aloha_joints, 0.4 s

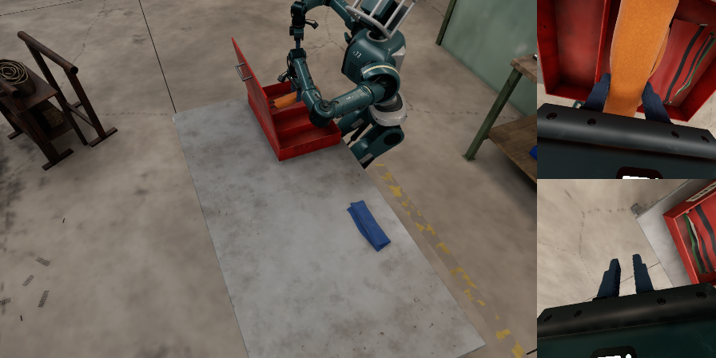R joints 100 67 -84 124 102 -100 58, 360 -267 186, 0 0 -100, -1 100 0, 20. L joints 94 39 -77 115 100 -102 -80, 384 129 190, -1 -1 -100, 39 -92 0, 46. Torso joints 335. Base. Camera 471 1518 1319, 3 -62 -78, -100 -1 -3
[1.639, 0.689, -1.351, 2.011, 1.742, -1.780, -1.392, 0.42, 1.747, 1.169, -1.468, 2.159, 1.775, -1.752, 1.005, 0.18, 0.335, 0.000, 0.000, 0.000]

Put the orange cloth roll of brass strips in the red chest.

[1.642, 0.637, -1.362, 1.969, 1.733, -1.775, -1.444, 0.34, 1.748, 1.170, -1.467, 2.159, 1.777, -1.753, 1.005, 0.18, 0.334, 0.000, 0.000, 0.000]
